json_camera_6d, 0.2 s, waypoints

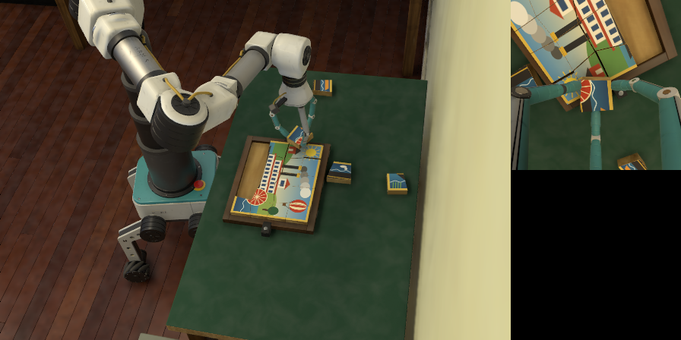R 117 -95 1701, 10 61 78, -31 -73 61, 50, tips 0 -31 199, 27 16 199, -27 16 199. Base. Camera 1354, -10 -61 -78
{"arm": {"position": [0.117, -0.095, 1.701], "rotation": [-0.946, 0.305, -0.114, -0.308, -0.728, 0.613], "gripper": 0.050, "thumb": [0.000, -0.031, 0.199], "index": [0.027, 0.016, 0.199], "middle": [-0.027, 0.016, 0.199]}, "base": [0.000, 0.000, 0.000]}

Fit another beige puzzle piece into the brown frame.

{"arm": {"position": [0.056, -0.046, 1.671], "rotation": [-0.882, 0.421, -0.213, -0.461, -0.671, 0.581], "gripper": 0.035, "thumb": [0.000, -0.026, 0.199], "index": [0.021, 0.012, 0.198], "middle": [-0.021, 0.012, 0.198]}, "base": [0.000, 0.000, 0.000]}
